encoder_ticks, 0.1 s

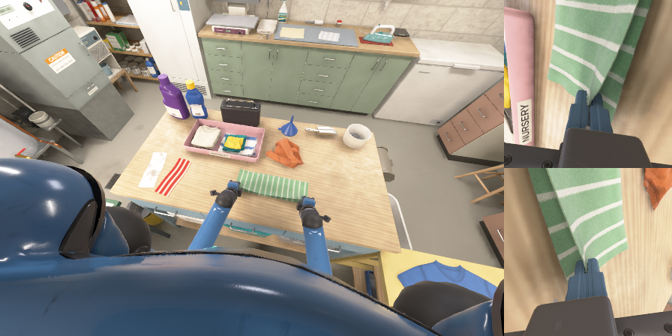R joints -9 -18 103 -11 -39 -75, 470 -182 24, 72 -1 -70, 70 -2 72, 2. L joints -8 -17 101 -9 -39 -78, 479 179 22, 72 0 -70, -70 1 -72, 5. Torso joints 840. Base. Camera 98 14 851, 52 11 -85, 21 -98 0
1948,1838,3218,1926,1600,1200,2,1952,1854,3200,1943,1605,1163,5,840,0,0,2048

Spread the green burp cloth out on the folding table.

1948,1838,3218,1926,1601,1200,0,1952,1855,3200,1943,1603,1163,0,840,0,0,2048
